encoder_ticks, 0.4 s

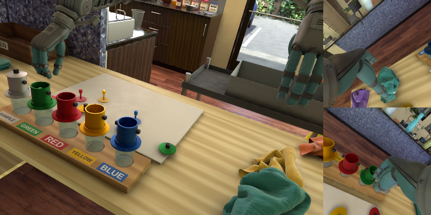R joints 25 42 -28 79 33 -51 22, 625 -395 173, 2 -1 -100, 100 -7 2, 12, tips 15 33 124, 24 61 126, 6 61 126, -10 40 63. L joints 61 50 -69 104 42 -70 56, 596 206 323, 0 0 -100, -100 0 0, 96, tips 15 12 123, 21 -106 124, 4 -106 125, -13 -107 122. Torso joints 547. Camera 1085 153 471, -81 -32 -49, -44 88 15
2329,2527,1726,2949,2426,1467,2297,12,15,33,124,24,61,126,6,61,126,-10,40,63,2737,2612,1258,3234,2520,1257,2684,96,15,12,123,21,-106,124,4,-106,125,-13,-107,122,547

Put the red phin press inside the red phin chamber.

2151,2602,1777,3074,2389,1508,2395,12,15,33,124,24,60,126,6,61,126,-10,40,66,2737,2612,1258,3234,2520,1256,2685,96,15,12,123,21,-106,124,4,-106,125,-13,-107,122,547
